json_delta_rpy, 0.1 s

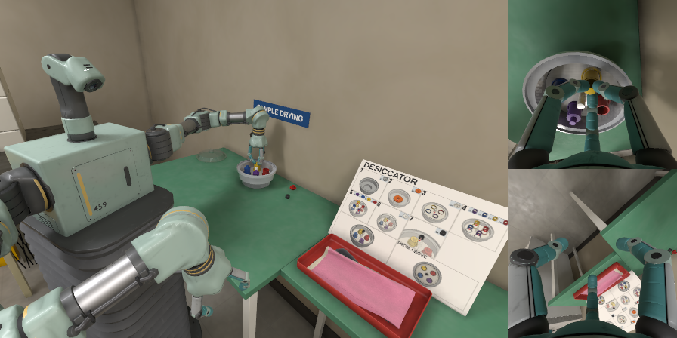R 489 -30 136, -1 39 -92, 0 92 39, 80, tips 0 -48 147, 41 24 147, -42 24 147. L 190 706 91, 0 0 -100, 18 98 0, 9, tips 0 10 146, 10 -8 146, -13 -8 146. Base. Camera 725 -332 616, -42 79 -44, 87 48 3

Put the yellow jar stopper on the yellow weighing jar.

{"right": {"grip": 0.57}, "left": {"grip": 0.09, "thumb": {"thumb_x": 0.0, "thumb_y": 1.4, "thumb_z": 0.3}, "index": {"index_x": 1.2, "index_y": -0.6, "index_z": 0.1}}}
